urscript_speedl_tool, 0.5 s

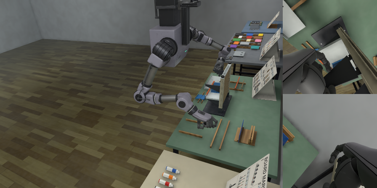R 312 870 1048, 17 96 -23, 89 -25 -37, 30, tips 16 16 108, 24 77 110, 5 43 74, -11 40 66, -27 38 59. L 606 858 1802, -43 -1 -90, 15 -99 -7, 19, tips 15 -23 109, 23 -69 110, 5 -44 68, -12 -41 60, -27 -39 55. Base. Camera 1095, -5 49 87, 99 10 0

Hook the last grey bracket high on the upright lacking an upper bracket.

speedl(in_tool([0.000, 0.000, 0.000, 0.00, 0.00, 0.00]), a=5) # right
rq_move(177) # right
set_thumb([0.000, 0.000, 0.000]) # right
set_index([0.000, 0.000, 0.000]) # right
set_middle([0.000, 0.000, 0.000]) # right
set_ring([0.000, 0.000, 0.000]) # right
set_little([0.000, 0.000, 0.000]) # right
speedl(in_tool([0.010, 0.005, 0.000, 0.01, -0.02, -0.04]), a=5) # left
rq_move(243) # left
set_thumb([0.000, 0.000, 0.000]) # left
set_index([0.000, 0.000, 0.000]) # left
set_middle([0.000, 0.000, 0.000]) # left
set_ring([0.000, 0.000, 0.000]) # left
set_little([0.000, 0.000, 0.000]) # left
set_base([0.000, 0.000, 0.000])
